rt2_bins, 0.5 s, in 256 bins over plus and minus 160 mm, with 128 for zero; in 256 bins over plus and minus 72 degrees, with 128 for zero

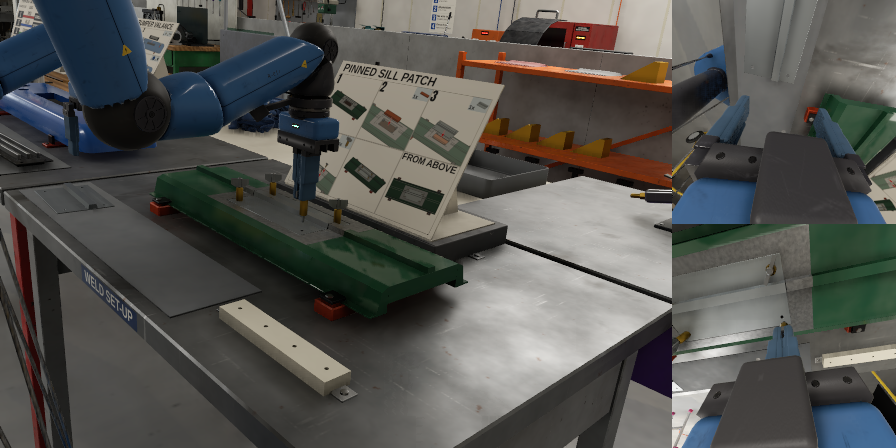R 508 -144 125, -1 -1 -100, 2 -100 1, 3. L 337 279 127, 0 0 -100, 100 2 0, 94. Base. Camera -79 -893 399, 63 71 -32, 76 -64 7

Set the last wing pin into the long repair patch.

0 128 130 127 128 128 128 255 128 128 128 128 128 128 0 128 128 128
